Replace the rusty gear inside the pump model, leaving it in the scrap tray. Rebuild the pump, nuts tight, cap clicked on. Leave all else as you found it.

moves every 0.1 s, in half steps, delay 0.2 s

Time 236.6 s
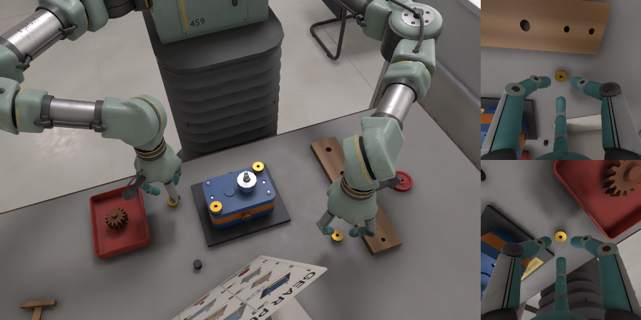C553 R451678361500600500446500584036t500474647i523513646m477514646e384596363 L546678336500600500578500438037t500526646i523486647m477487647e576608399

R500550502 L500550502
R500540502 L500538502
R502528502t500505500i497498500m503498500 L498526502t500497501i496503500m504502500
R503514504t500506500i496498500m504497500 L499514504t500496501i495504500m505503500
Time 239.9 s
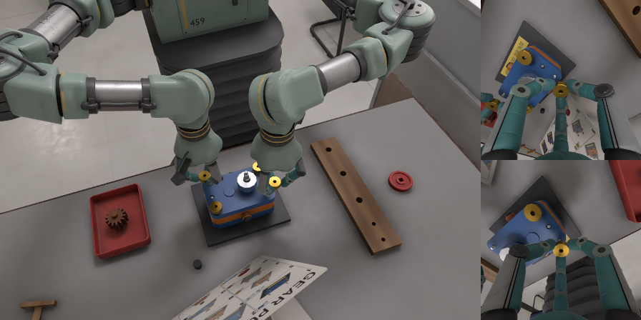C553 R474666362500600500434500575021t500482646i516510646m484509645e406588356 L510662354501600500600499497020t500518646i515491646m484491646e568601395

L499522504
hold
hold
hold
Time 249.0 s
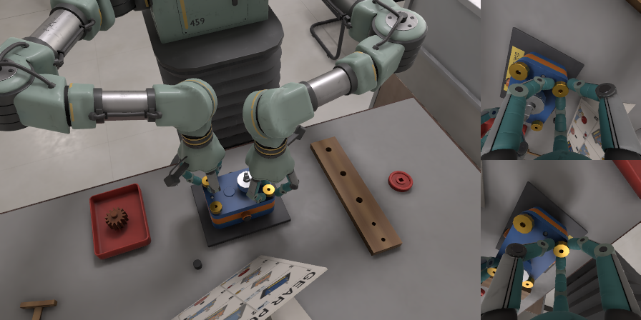C553 R474670362500600499448501585025t500480646i518511646m482510646e407592355 L508671355500600500599500483025t500520646i518490646m482489646e566607394

R500498502500588500500t500507496i490494495m511495495 L500496502500588500500t500493497i488506494m510506495
R500496502500620500500t500507497 L500496502498620500500
R500496502500622500500t500505498i492496497m507496497 L500496502498622500500t500495498i491505496m508504496
R498496502500584500500t500502499i497499499m502498499 L500496502498584500500t500498499i497502499m503501499
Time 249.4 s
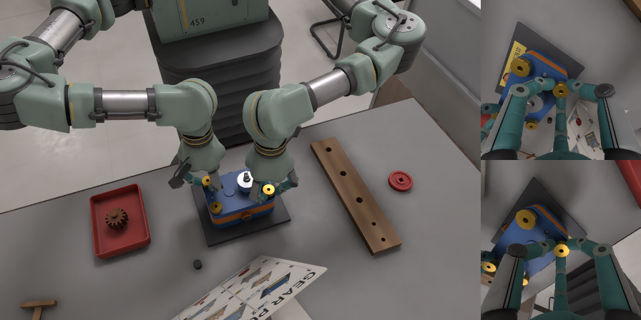C553 R475671362500600500454500589020t500482645i517509645m484509645e407593355 L508671355500600500597500476021t500518645i516491645m484491645e566606394

R498496502500540500500t500499500i500501500m499500500 L500496502500540500500t500501500i501500500m500499500
Li501500500m500499500
R501498504
hold
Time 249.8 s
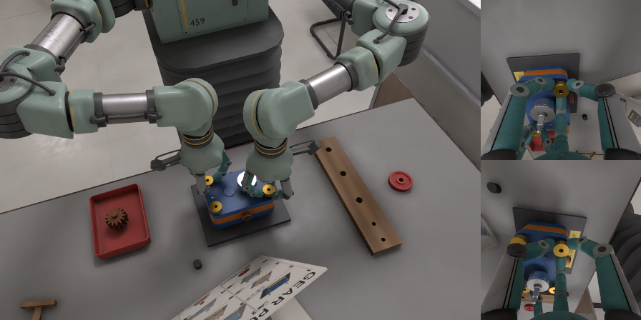C553 R474670362500600500510500600023t500481645i518509645m483509645e406597355 L508671355500600499568500427023t500519645i517490646m483491645e566602394

hold
Rt500501499
R500498502500492500500t500502499 L500498502500492500500
R500498502500454500500i499500499 L500498502500454500500i499501499e498522500
R500496502500412500500m502500499 L500498502500412500500
R500496502498380500500m502500499 L501496504500380500500m500501499
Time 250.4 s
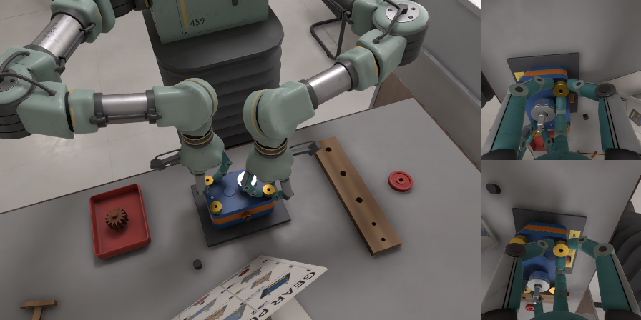C553 R474671362500600500509500600024t500480645i518509645m483509645e406597355 L508671355500600499569500427025t500520645i518489646m482490646e566602394

R500498502498380500500t500498501i501500501m501501500 L503498504500378500500t500501501m500501500
R500498502498416500500t500503499i495496498m505497498 L501498504500416500500t500496498i493504497m506504497
R501496504500468500500t500508497i488493495m512493495 L500498502500468500500t500490496i486507494m513507494
R500498502500536500500t500510496i486492493m514492493 L500498502500538500500t500487494i482509491m517510491
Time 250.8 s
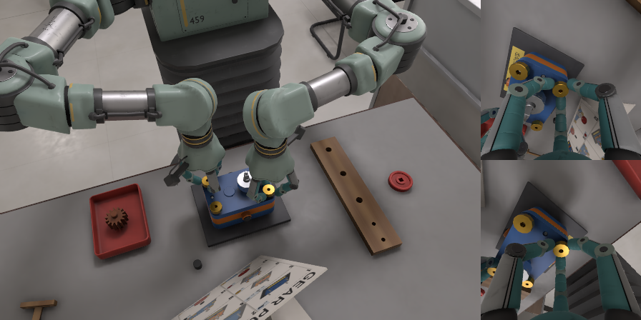C553 R474671362500600499448501585024t500480645i518510645m483509645e407592355 L508671355500600500599500483024t500520646i518490645m483490645e566608395

R500496502500588500500t500507497i490495495m511496495 L500496502500590500500t500489495
R500498502500620500500 L500496502498620500500
R500496502500622500500t500505498i492496497m507497497 L500496502498620500500t500492496i488506494m513506494
R500496502500584500500t500502499i497499499m502499499 L500496502498584500500t500497499i496502498m505502498
